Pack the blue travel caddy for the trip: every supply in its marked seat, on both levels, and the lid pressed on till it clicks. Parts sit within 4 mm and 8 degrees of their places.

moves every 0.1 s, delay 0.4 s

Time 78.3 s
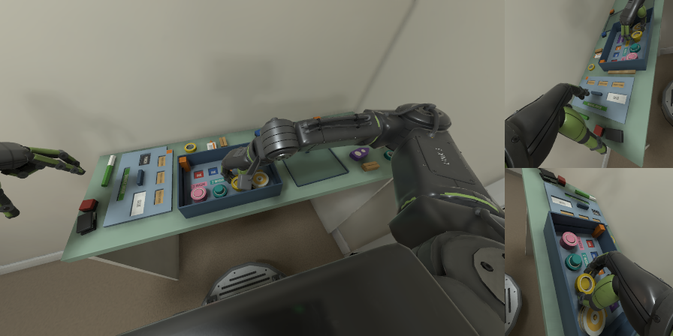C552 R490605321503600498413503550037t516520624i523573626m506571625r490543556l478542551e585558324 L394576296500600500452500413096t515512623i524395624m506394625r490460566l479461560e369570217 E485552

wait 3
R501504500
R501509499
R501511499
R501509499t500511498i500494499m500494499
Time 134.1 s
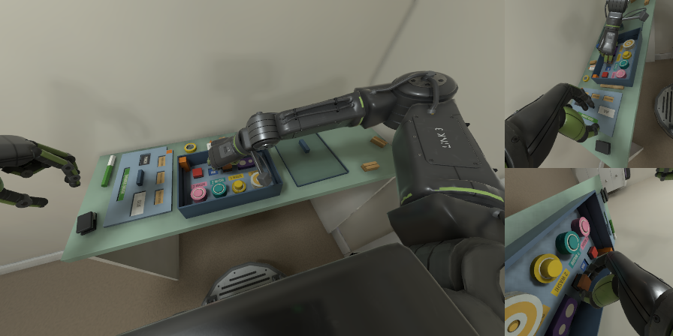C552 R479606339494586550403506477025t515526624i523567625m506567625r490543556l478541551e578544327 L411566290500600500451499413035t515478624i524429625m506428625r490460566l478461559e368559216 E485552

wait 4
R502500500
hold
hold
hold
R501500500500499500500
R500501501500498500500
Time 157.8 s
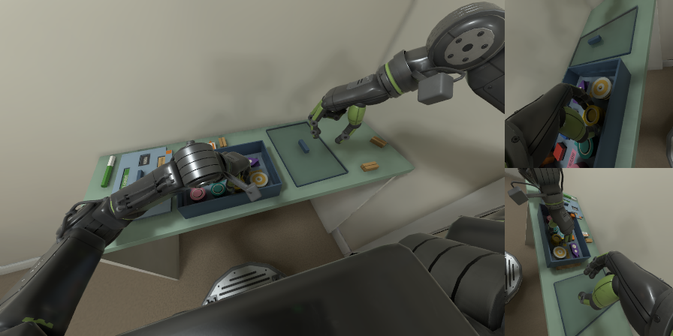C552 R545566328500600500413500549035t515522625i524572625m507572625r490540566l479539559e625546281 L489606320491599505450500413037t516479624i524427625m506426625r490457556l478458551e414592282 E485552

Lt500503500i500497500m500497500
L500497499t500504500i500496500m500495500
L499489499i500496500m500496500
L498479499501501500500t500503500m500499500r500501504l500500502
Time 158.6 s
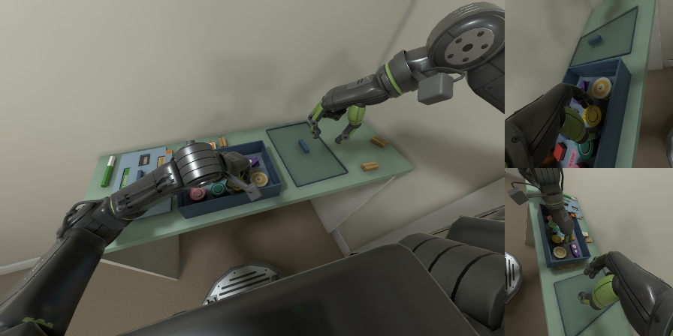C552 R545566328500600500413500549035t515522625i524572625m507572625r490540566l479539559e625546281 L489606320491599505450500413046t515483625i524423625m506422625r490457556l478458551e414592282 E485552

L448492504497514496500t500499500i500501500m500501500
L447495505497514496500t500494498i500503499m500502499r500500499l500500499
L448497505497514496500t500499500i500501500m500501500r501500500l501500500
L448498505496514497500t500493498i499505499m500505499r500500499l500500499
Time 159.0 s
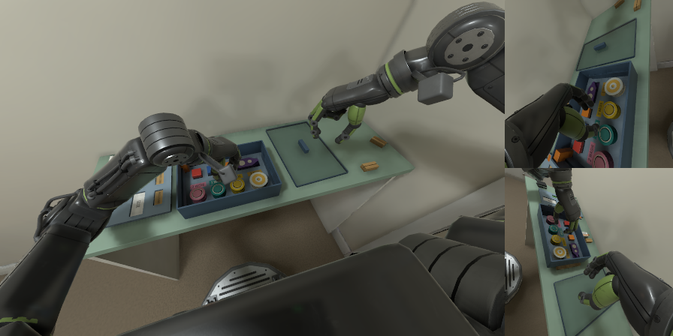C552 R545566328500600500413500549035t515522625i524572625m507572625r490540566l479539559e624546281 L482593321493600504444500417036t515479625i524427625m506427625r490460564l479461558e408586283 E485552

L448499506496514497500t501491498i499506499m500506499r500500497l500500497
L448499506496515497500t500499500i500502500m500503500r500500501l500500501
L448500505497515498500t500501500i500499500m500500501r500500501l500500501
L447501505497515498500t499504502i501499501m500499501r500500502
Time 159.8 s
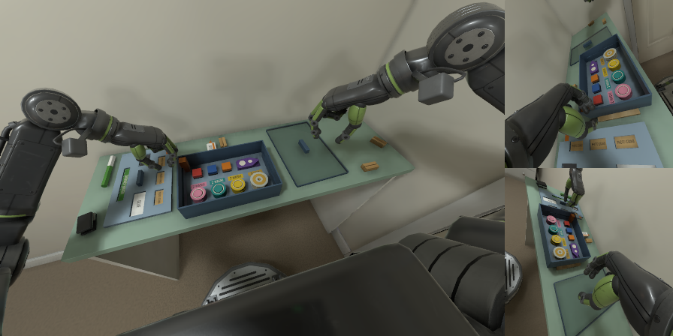C552 R545566328500600500413500549035t515522625i524572625m507572625r490540566l479539559e625546281 L435592326503600495413500450017t515468623i523436625m506437625r490460566l479461559e384582262 E485552

L476521502498507500500
L487519500l500500501
L495513499500501501500
L498506500
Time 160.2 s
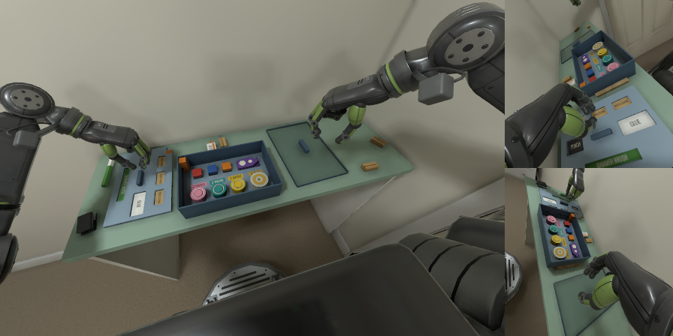C552 R545566328500600500413500549035t515522625i524572625m507572625r490540566l479539559e625546281 L415596328504599488405500468012t516465623i524438625m506439624r490460565l479461559e383579262 E485552

L500501500500501500500
hold
L500499499
hold
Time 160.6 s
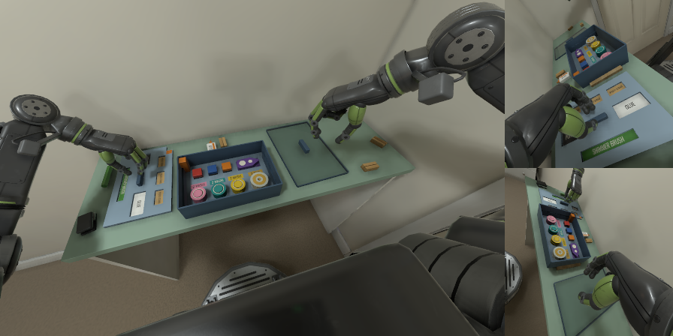C552 R545566328500600500413500549035t515522625i524572625m507572625r490540566l479539559e625546281 L410604328504599487404500473018t515469624i524437626m506437625r490460566l479461560e384580262 E485552

hold
L499506500
L499512501500501500500
L499515501
L499513500t500495500i500506500m500505500
L500509499
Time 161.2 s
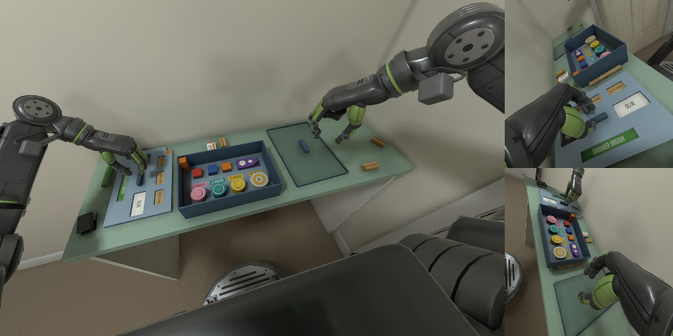C552 R545566328500600500413500549035t515522625i524572625m507572625r490540566l479539559e625546281 L410604329504599486404500474018t515469624i524437626m506437625r490460566l479461560e384580262 E485552

L500504499i500506500m500506500
hold
Lt501494498i499504498m500503498r500500499l500500499
Lt501487496i499507497m499506497r500500497l500500497
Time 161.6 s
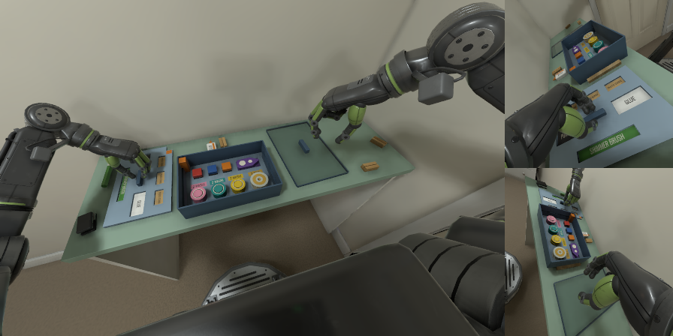C552 R545566328500600500413500549035t515522625i524572625m507572625r490540566l479539559e625546281 L410610329504599486403500474016t515469624i524438626m506438626r490460566l479461560e385582262 E485552

Lt502481493i498509496m499508495l501500497
Lt502482494r500500497
Li498510497m500508496r500500497l501499497
L500498499
Lr500500497
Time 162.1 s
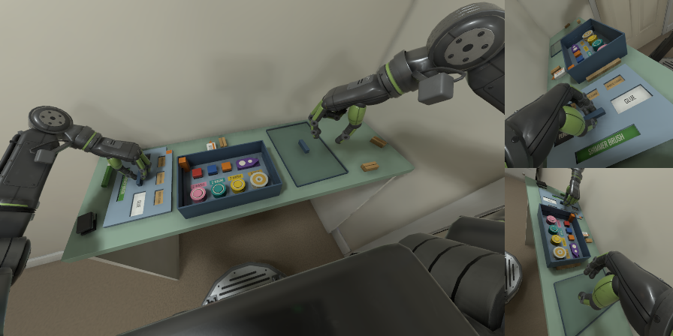C552 R545566328500600500413500549035t515522625i524572625m507572625r490540566l479539559e625546281 L410611329504599486403500474009t515466624i524442626m506442625r490460566l479461559e385583262 E485552

L500496499r500500497l500500498
L500488499
L500477499r500499497l500500498
L500463499e495482505
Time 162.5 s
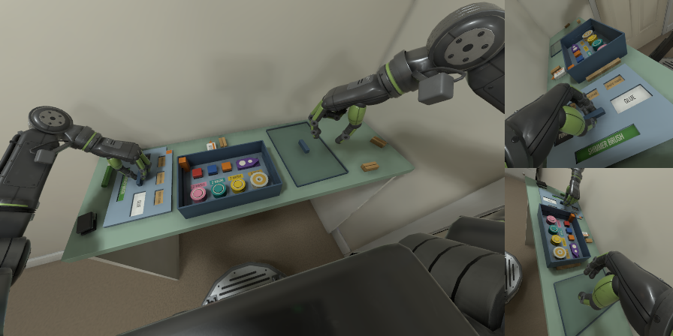C552 R545566328500600500413500549035t515522625i524572625m507572625r490540566l479539559e625546281 L410611329504599486403500474007t515465624i523443626m506442625r490460561l479460555e385583262 E485552

L503453498500499500500e492474504
L512454493500494500500r499499499l500499499
L522461488500487500500
L528474485500484500500
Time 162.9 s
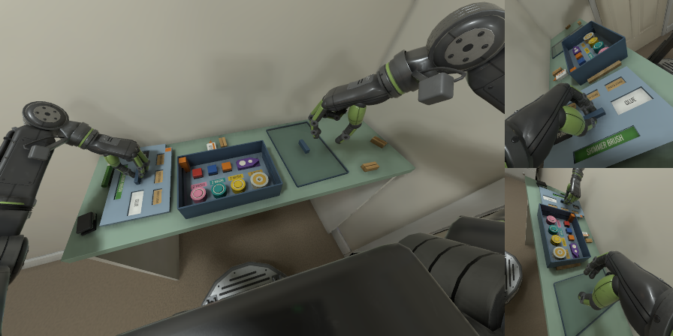C552 R545566328500600500413500549035t515522625i524572625m507572625r490540566l479539559e625546281 L410608329504599486403500474007t515464624i524443626m507442625r491460559l479460553e385581262 E485552

L531484484500482499500r500498499l500499499
L532493484500481499500
L531497485500481499500
L531498485500481499500
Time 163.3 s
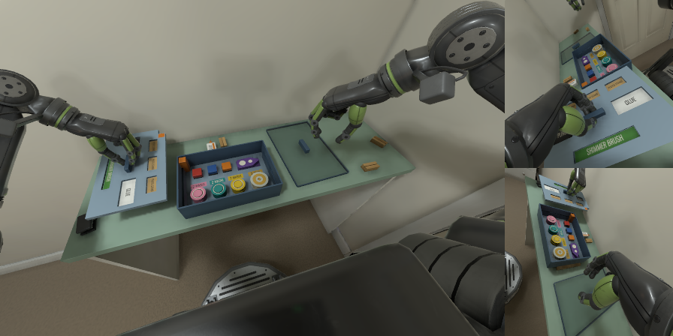C552 R545566328500600500413500549035t515522625i524572625m507572625r490540566l479539559e625546281 L415589327504599487406500466007t515464624i524443626m507442625r490458557l479459552e381573262 E485552

L531499487500482499500
L530499490500481500500
L529499493500481500500
L528498496500481500500
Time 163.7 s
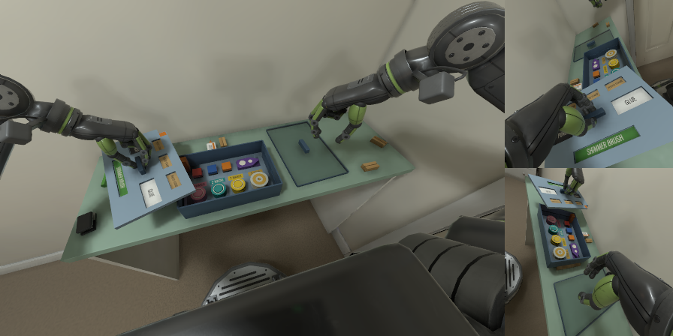C552 R545566328500600500413500549035t515522625i524572625m507572625r490540566l479539559e625546281 L428585321508599489419500441007t515464624i524443626m507442625r490457556l478458551e378575255 E485552

L527499499500482499500
L526499501500482499500
L526499503500481500500
L526498504500481500500
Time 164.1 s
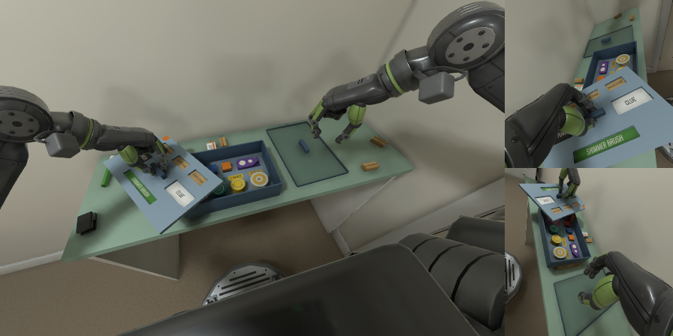C552 R545566328500600500413500549035t515522625i524572625m507572625r490540566l479539559e625546281 L441585317510599492438500421007t515464624i524443626m507442625r490457556l478458551e378576254 E485552

L525498506500481500500
L524499508500481500500
L524498509501481500500
L523498510501482499500e524488528
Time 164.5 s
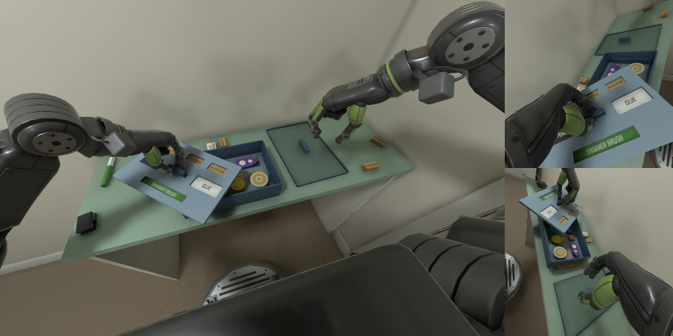C552 R545566328500600500413500549035t515522625i524572625m507572625r490540566l479539559e625546281 L453585318513599494462500407007t515464624i524443626m507442625r490457556l478458551e382576262 E485552

L523498511501482499500e523481527
L522498512500481500500e524478527
L521498512500482500500e525477525
L518498511500485500500e521478520
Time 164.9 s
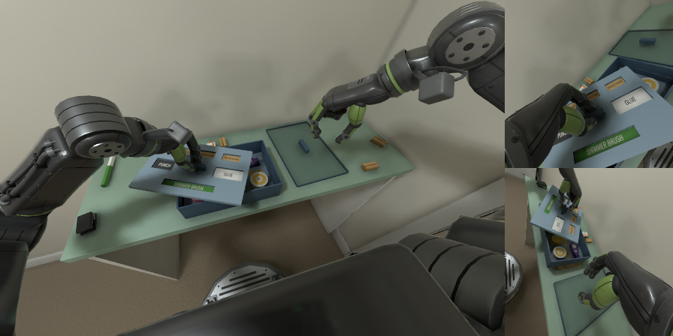C552 R545566328500600500413500549035t515522625i524572625m507572625r490540566l479539559e625546281 L463585321514599498489500401007t515464624i524443626m507442625r490457556l478458551e391575274 E485552

L512500507500489500500e514481513
L505504503e504488505
L501508500e498494500
L499509499e498496499
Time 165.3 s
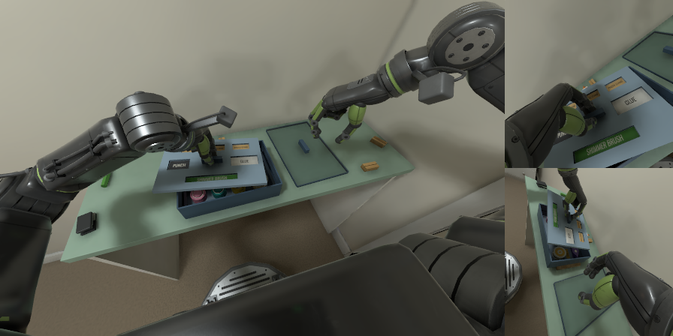C552 R545566328500600500413500549035t515522625i524572625m507572625r490540566l479539559e625546281 L472585326514599502513500401007t515464624i524443626m507442625r490457556l478458551e401567286 E485552

L499507498e498496499
L499504498
L499502499
L499501499
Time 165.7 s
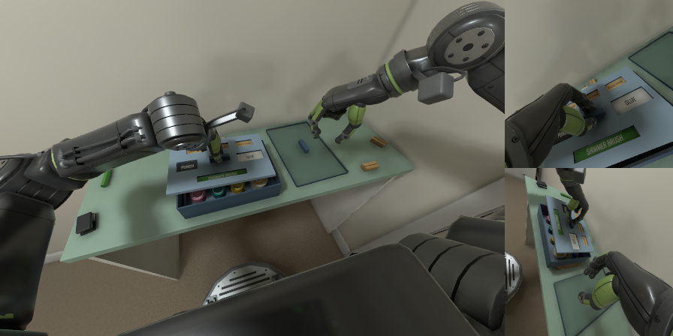C552 R545566328500600500413500549035t515522625i524572625m507572625r490540566l479539559e625546281 L477587329513599503526500403007t515464624i524443626m507442625r490457556l478458551e404561289 E485552

L499500499500499500500
hold
hold
hold
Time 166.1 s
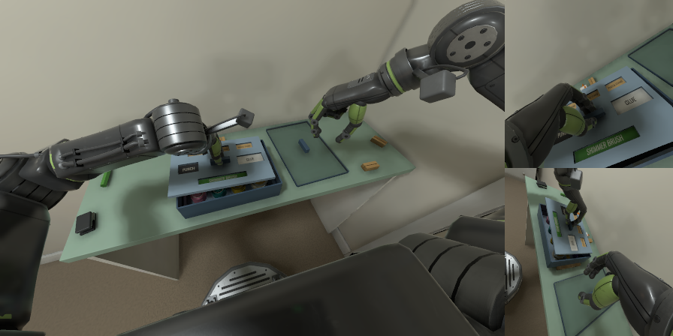C552 R545566328500600500413500549035t515522625i524572625m507572625r490540566l479539559e625546281 L477589329513599503526500403007t515464624i524443626m507442625r490457556l478458551e403561288 E485552

hold
Lm499507497
hold
hold
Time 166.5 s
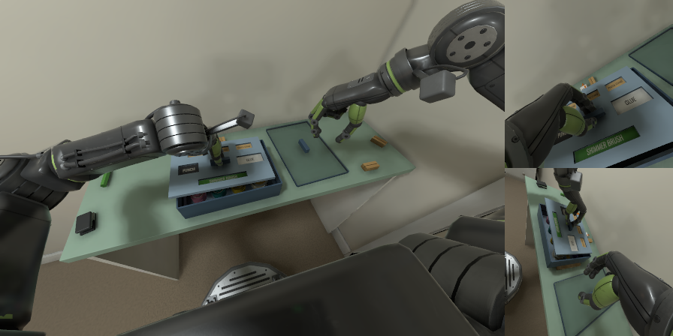C552 R545566328500600500413500549035t515522625i524572625m507572625r490540566l479539559e625546281 L477590329513599503526500404007t515464624i524443626m507442625r490457556l478458551e403561288 E485552

L503497496504500500500
L505497494506499501500
L505500494506499501500
L504503496504499501500
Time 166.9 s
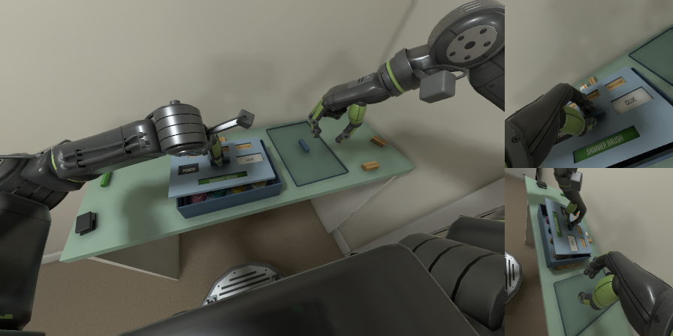C552 R545566328500600500413500549035t515522625i524572625m507572625r490540566l479539559e625546281 L477590329513599503526500404007t515464624i524443626m506442625r490457556l478458551e403561288 E485552

L503505496
L503503496
L503501496e503496502
L504499496e504490503
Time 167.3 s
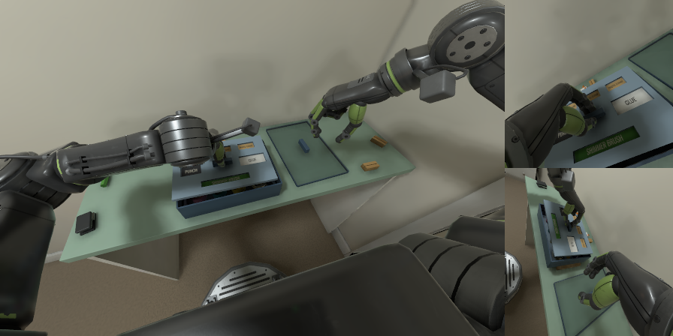C552 R545566328500600500413500549035t515522625i524572625m507572625r490540566l479539559e625546281 L479590328512599510527506404007t515464624i524443626m506442625r490457556l478458551e405561289 E485552

L503499497500500499500e502490502
L502500498e500494501
L499502499498500498500e496499498
L498503499498500497500e496502497
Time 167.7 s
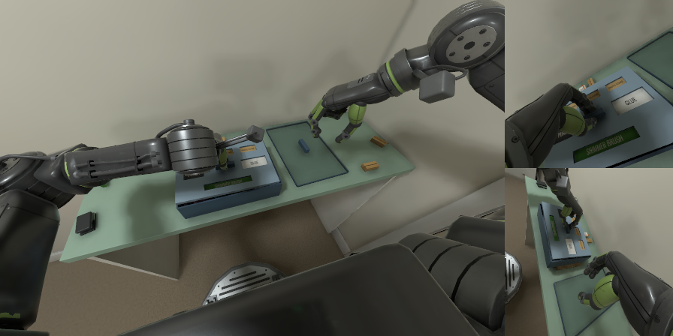C552 R545566328500600500413500549035t515522625i524572625m507572625r490540566l479539559e625546281 L481592326511599511528507404007t515464624i524443626m506442625r490457556l478458551e406562290 E485552

L498504500498500497500
L498505499498500498500
L498505499
L498507499500500499500
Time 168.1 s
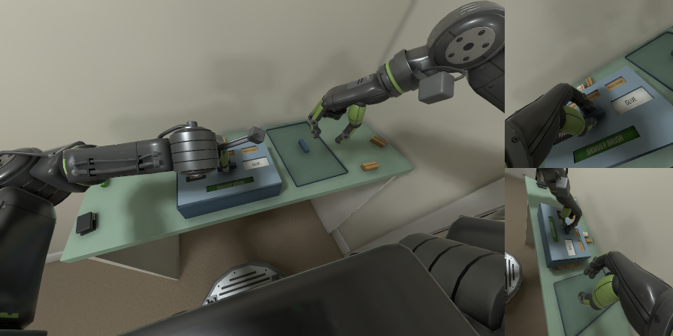C552 R545566328500600500413500549035t515522625i524572625m507572625r490540566l479539559e625546281 L482593326513599510528506404007t515464624i524443626m506442625r490457556l478458551e406559290 E485552

L499504499
hold
hold
hold
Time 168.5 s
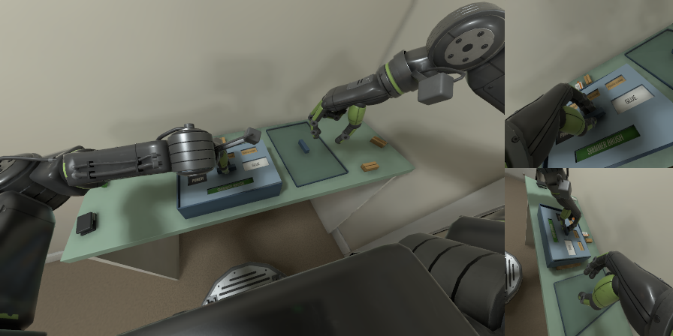C552 R545566328500600500413500549035t515522625i524572625m507572625r490540566l479539559e625546281 L481596326516598507528503404007t515464624i524443626m506442626r490457556l478458551e404561289 E485552

hold
L499491499
L499484499
L498482500499501501500
L496484502
L492489504498501502500
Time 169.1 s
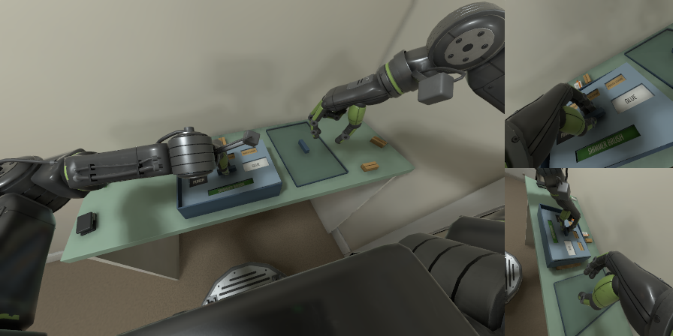C552 R545566328500600500413500549035t515522625i524572625m507572625r490540566l479539559e625546281 L481597326517598508528502404007t515464624i524443626m506442626r490457556l478458551e404563288 E485552

L490495505498501502500
L492498504498501501500
L495498502499500501500
hold
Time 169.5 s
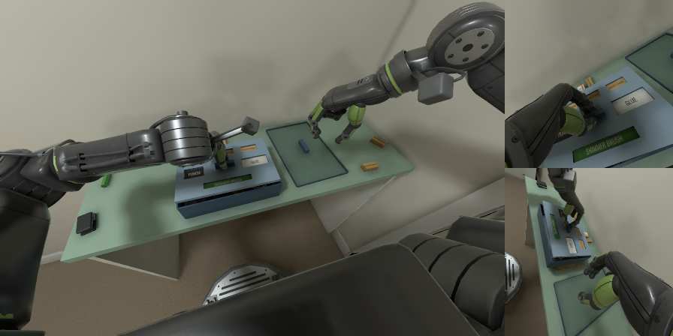C552 R545566328500600500413500549035t515522625i524572625m507572625r490540566l479539559e625546281 L480590327516599506527502404007t515464624i524443626m506442626r490457556l478458551e404559289 E485552

hold
hold
hold
hold
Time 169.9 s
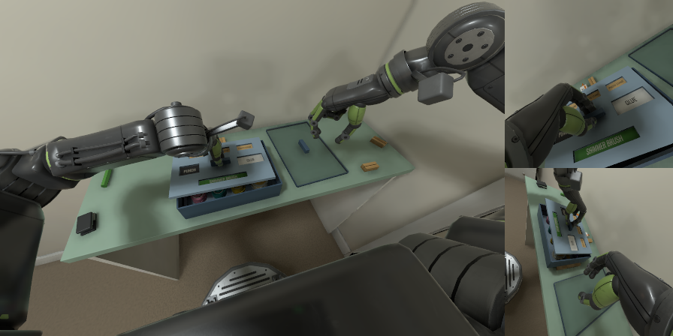C552 R545566328500600500413500549035t515522625i524572625m507572625r490540566l479539559e625546281 L477590329513599503526500404007t515464624i524443626m506442626r490457556l478458551e402558288 E485552

hold
hold
L500497498503499501500
L502495496505498503500
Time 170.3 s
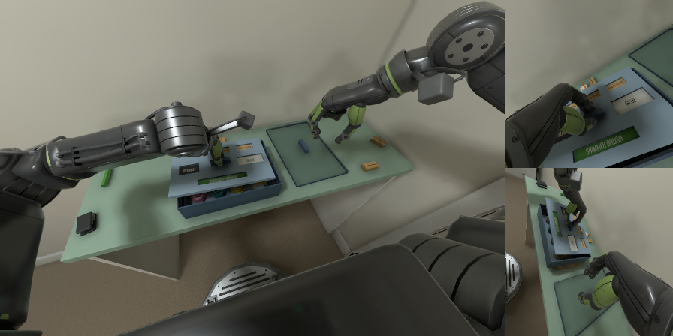C552 R545566328500600500413500549035t515522625i524572625m507572625r490540566l479539559e625546281 L477590329513599503527500404007t515464624i524443626m506442626r490457556l478458551e402558288 E485552

L503493494506498504500e506489505
L503495494506498503500e506485505
Re500502500 L502500496504499502500e504488503
L501506497e503494502
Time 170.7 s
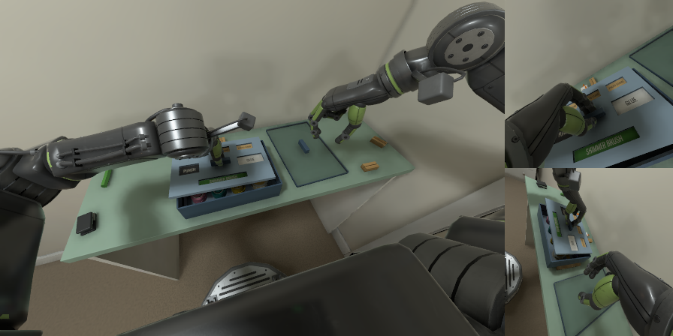C552 R545566328500600500413500549035t515522625i524572625m507572625r490540566l479539559e625546281 L477590329512599506527503404007t515464624i524443626m506442626r490457556l478458551e403558288 E485552

L502502498501500500500
L503502496
L505498496
L505499496
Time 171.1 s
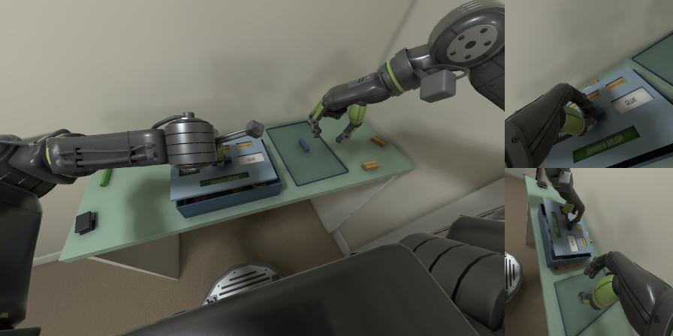C552 R545566328500600500413500549035t515522625i524572625m507572625r490540566l479539559e624546281 L478589327508599513529510405007t515464624i524443626m506442626r490457556l478458551e405553290 E485552

L503500497499500499500i498511496
L501501498
L499502499498500498500
L498503499498500497500
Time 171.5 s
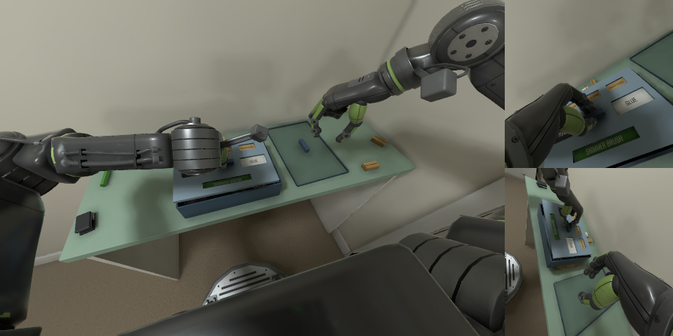C552 R545565328500600500413500549035t515522625i524572625m507572625r490540566l479539559e625546281 L480590326508599513529511405007t515464624i524443626m506442626r490457556l478458551e406552291 E485552

L497504500498500497500
L498505500499500498500
L498505500
L498506499
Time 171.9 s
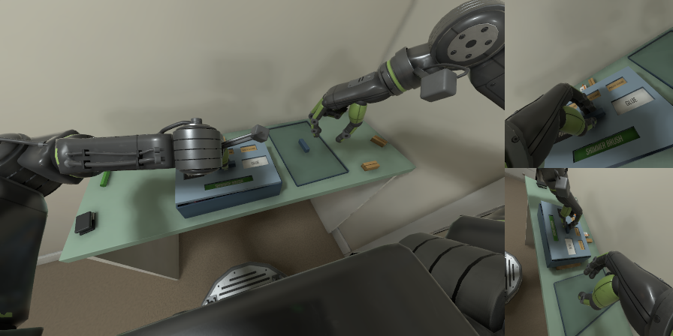C552 R545565328500600500413500549035t515522625i524572625m507572625r490540566l479539559e624546281 L481591326510599511529508405007t515464624i524443626m506442626r490457556l478458551e407553291 E485552

hold
L499500499
hold
hold
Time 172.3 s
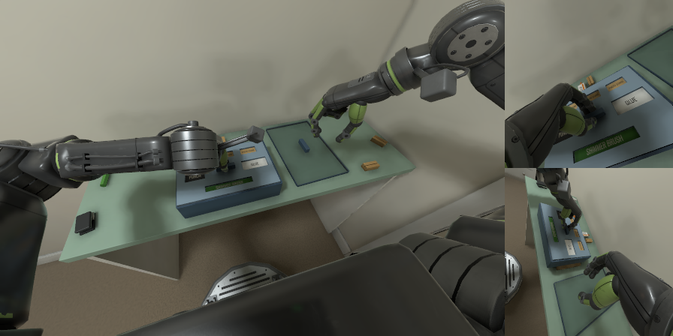C552 R545565328500600500413500549035t515522625i524572625m507572625r490540566l479539559e625546281 L481594326512599510530506405007t515464624i524443626m506442625r490457556l478458551e405555290 E485552

hold
L499499499
L500500499500500499500
L500501499
L499501499500500498500
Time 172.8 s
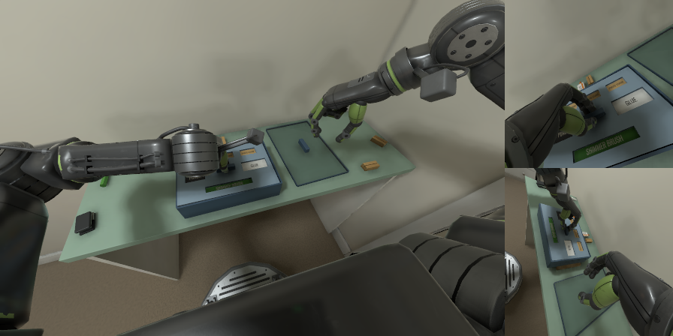C552 R545565328500600500413500549035t515522625i524572625m507572625r490540566l479539559e624546281 L481595326512599510530506405007t515464624i524443626m506442625r490457556l478458551e405556290 E485552

L499501499
L499501499501500499500
L499501499501500499500
hold
L499499498
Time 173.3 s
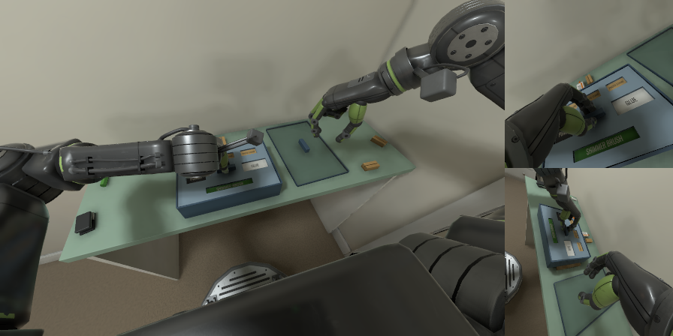C552 R545565328500600500413500549035t515522625i524572625m507572625r490540566l479539559e625546281 L481596326514599509530505405007t515464624i524443626m506442625r490457556l478458551e404557289 E485552

hold
hold
hold
hold
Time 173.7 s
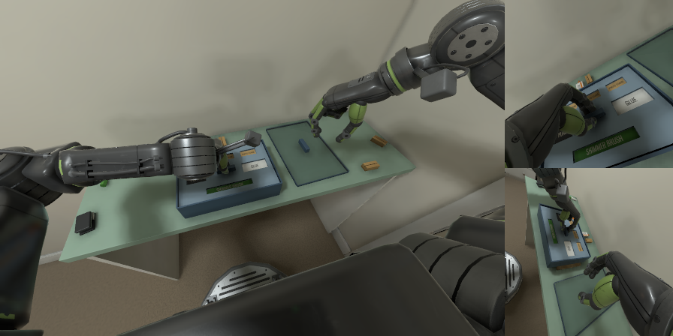C552 R545565328500600500413500549035t515522625i524572625m507572625r490540566l479539559e625546281 L481596327515598510530505405007t515464624i524443626m506442625r490457556l478458551e404558289 E485552

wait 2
L500505499
L500511499t502487496i498508497m500506498
L499509499t501496499i499503499m500502499
L499503499t500501500i500499500m500499500
L499500499t500503500i500497500m500497500
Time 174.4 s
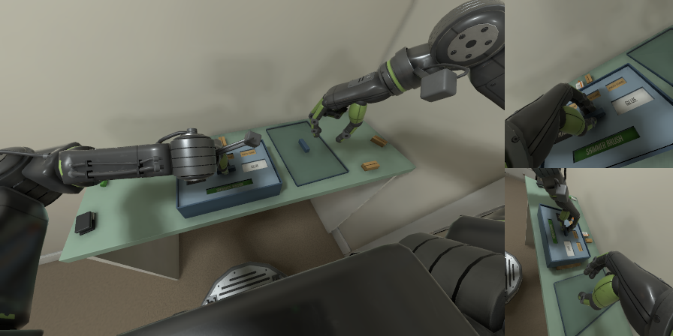C552 R545565328500600500413500549035t515522625i524572625m507572625r490540566l479539559e625546281 L481597326515598510530505405007t515464624i524443626m506442625r490457556l478458551e404558289 E485552

L499498499t500504500i500496500m500496500
L499489499e500491501
L499479501t500505500i500494500m500495500r500501502l500501501e502485502
L498472509500500501500t500516500i500483500m500485500r500504504l501502505e503482503
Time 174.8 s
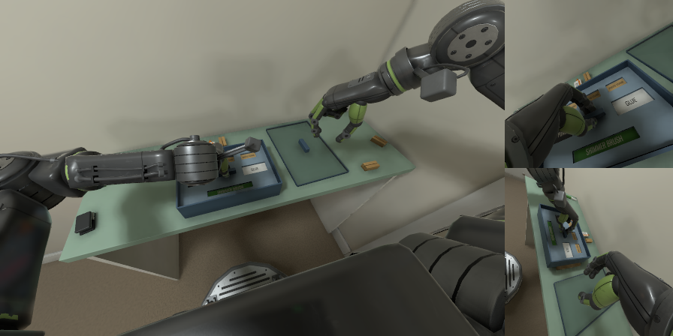C552 R545565328500600500413500549035t515522625i524572625m507572625r490540566l479539559e625546281 L481600327515598510530505405010t515466624i523441626m506441626r490457556l478458551e404560289 E485552

L496473520499500502500t500519500i500479500m500480500r500501505l500501504e503482503
L493480535499500504500i500484499r500501503l501502504
L491489545499500505500r500499504l500501504
L489496549499500505500l501501504
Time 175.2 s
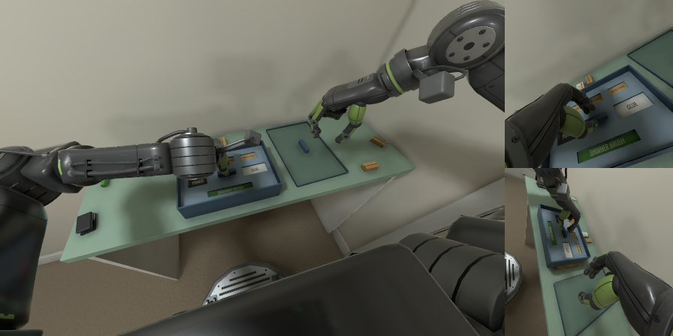C552 R545566328500600500413500549035t515522625i524572625m507572625r490540566l479539559e625546281 L480595327515598510530505405020t514471624i523436626m506435626r490457557l478459551e404558289 E485552

L489499550500500505500t501502500r500499503
Re500501500 L490506549500500506500r500500502e517497508
L491513546500500506500l500500501e519501509
L492522538501500505500r500501501e516506507
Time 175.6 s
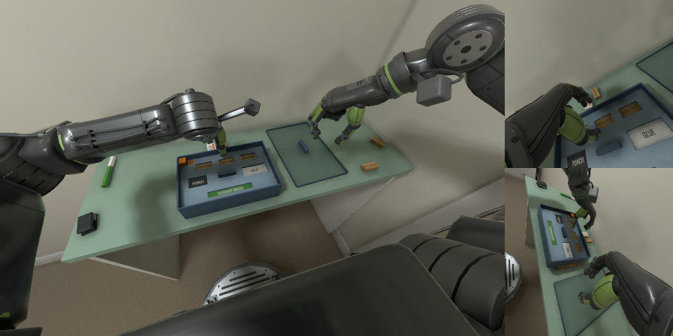C552 R545567328500600500413500549035t515522625i524572625m507572625r490540566l479539559e625546281 L477589343509599508529505405056t514488624i523417625m506417626r490459562l478461557e406552291 E485552

L493528527501500503500r500501501
L496527515
L498522506501500501500
L499514501
